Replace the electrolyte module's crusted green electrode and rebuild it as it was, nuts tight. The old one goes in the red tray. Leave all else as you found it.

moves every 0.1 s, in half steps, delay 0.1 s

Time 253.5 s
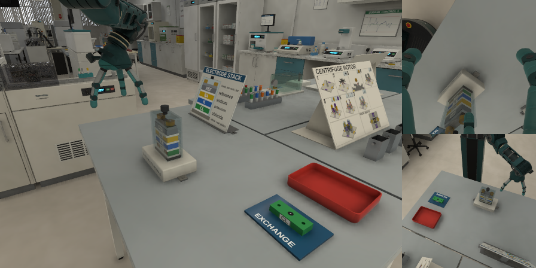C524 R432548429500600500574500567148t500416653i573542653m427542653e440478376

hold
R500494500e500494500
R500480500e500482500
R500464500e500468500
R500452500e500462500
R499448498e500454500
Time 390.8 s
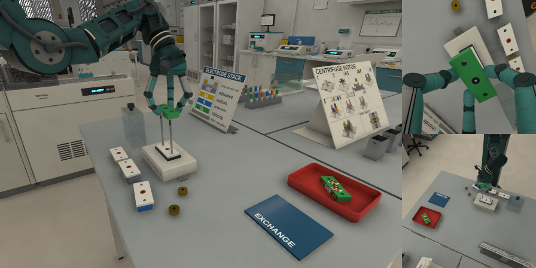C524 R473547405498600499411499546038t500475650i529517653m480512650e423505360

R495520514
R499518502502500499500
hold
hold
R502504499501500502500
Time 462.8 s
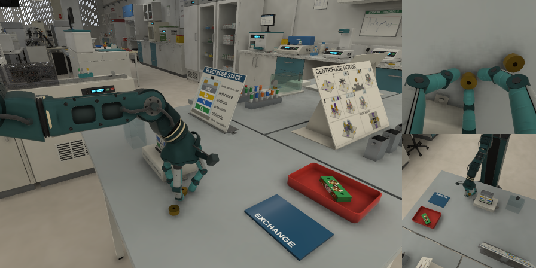C524 R484591371500600500407500462030t500477652i520512652m480512652e413522328

Rt500504500i496498500m504497500
Rt500502499i497498499m503498499
Rt500506497i493496496m508496496
Rt500510495i488493493m513493493
R500496500i488493493m513492493
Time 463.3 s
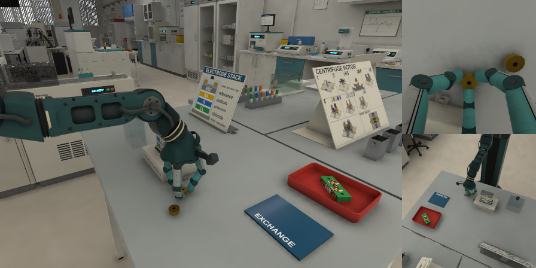C524 R484591371501600500407500462021t500481652i516509652m484509652e413522328

R500480500
R500456500
R500426500
R500404500
R501390502
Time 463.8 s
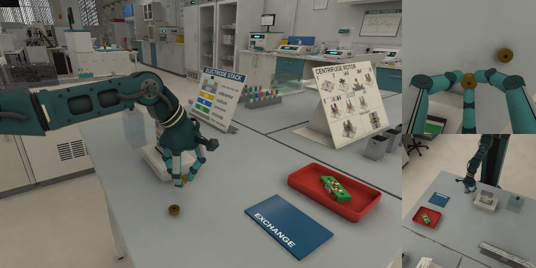C524 R484580371501600500407501462020t500482651i515509651m484509652e412523327

R500388506
R493392521501494502500
R484404540501488502500
R473428567500482500500
R464454590498478501500
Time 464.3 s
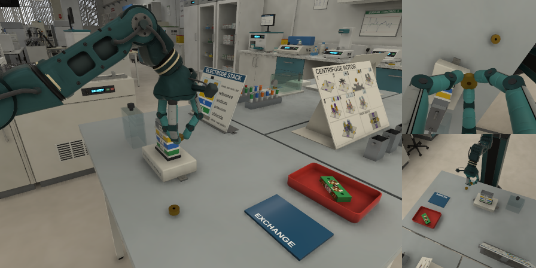C524 R481553377501600501410501457020t500482651i515509651m484509652e415521331

R459476602499474502500
R458486605501474502500
R457490603500474500500
R458490598502474499500
R465492584502478499500
